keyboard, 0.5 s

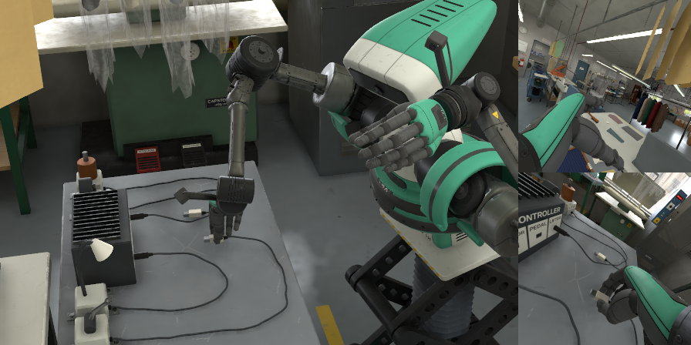R -122 1034 1458, -11 99 4, -14 -5 99, 11, tips 16 38 122, 20 63 124, 4 64 125, -12 60 122, -28 62 109. L 128 574 1035, -93 34 -15, 0 41 91, 96, tips 15 12 123, 21 -106 124, 4 -106 125, -13 -107 122, -28 -104 102. Base. Camera 1076, -2 51 86, 100 3 0

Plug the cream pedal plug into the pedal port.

R> a86 r20 w28 i1 q4 x11 thumb 0 1 -1 index 0 -1 0 middle 1 -1 0 ring 0 -1 0 little 0 -1 0
